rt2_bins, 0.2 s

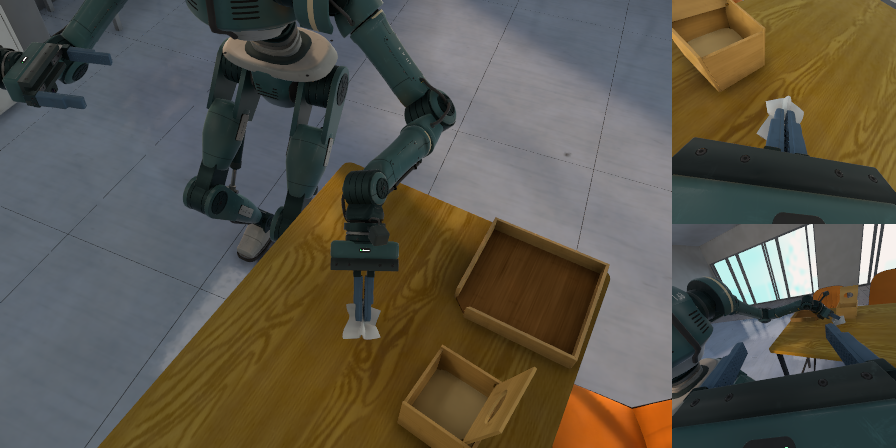R 450 -51 1060, -32 95 -7, 95 31 -2, 110. L 550 503 825, 71 30 -63, 39 -92 0, 3. Camera 990 650 1618, -58 -26 -77, -41 91 0

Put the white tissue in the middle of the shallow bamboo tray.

0 128 128 128 128 128 128 0 127 130 130 128 128 130 244
